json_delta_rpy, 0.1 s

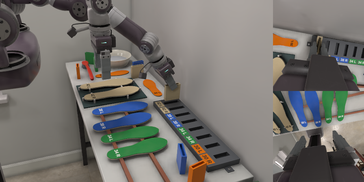R 347 -158 247, 0 0 -100, 0 -100 0, 94. L 654 -82 104, 50 0 -87, 1 -100 0, 15. Base. Camera 175 -990 598, 30 84 -46, 94 -33 0

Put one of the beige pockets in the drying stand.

{"left": {"grip": 0.12}}
